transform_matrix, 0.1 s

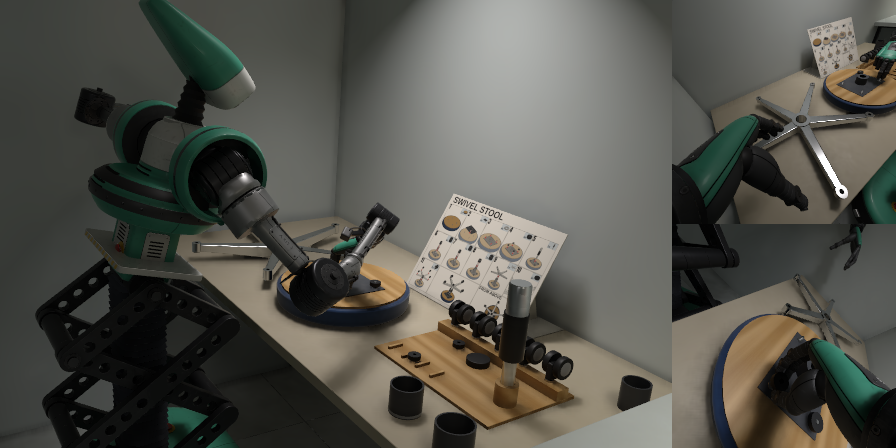R 468 -106 96, 0 2 -100, -18 98 2, 21, tips 15 27 125, 24 63 126, 7 63 125, -10 43 56, -22 42 51. L 371 524 229, -15 -46 -88, -96 29 0, 96, tips 15 12 123, 21 -106 124, 4 -106 125, -12 -107 122, -28 -104 102. Base. Camera -478 -1505 761, 52 80 -29, 84 -53 5
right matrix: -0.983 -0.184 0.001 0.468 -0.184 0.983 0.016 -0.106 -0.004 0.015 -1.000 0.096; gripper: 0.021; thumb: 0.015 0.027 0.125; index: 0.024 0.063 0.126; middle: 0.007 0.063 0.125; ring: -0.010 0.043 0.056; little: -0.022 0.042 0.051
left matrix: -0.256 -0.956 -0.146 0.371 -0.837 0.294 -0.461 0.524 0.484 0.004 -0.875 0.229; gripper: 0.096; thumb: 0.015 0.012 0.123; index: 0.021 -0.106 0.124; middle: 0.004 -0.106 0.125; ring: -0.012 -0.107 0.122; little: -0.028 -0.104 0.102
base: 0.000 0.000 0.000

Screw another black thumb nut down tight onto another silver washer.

right matrix: -0.983 -0.184 0.001 0.469 -0.184 0.983 0.016 -0.106 -0.003 0.015 -1.000 0.092; gripper: 0.006; thumb: 0.016 0.041 0.121; index: 0.023 0.055 0.123; middle: 0.006 0.058 0.123; little: -0.021 0.042 0.051
left matrix: -0.255 -0.956 -0.146 0.371 -0.837 0.294 -0.461 0.524 0.483 0.005 -0.875 0.229
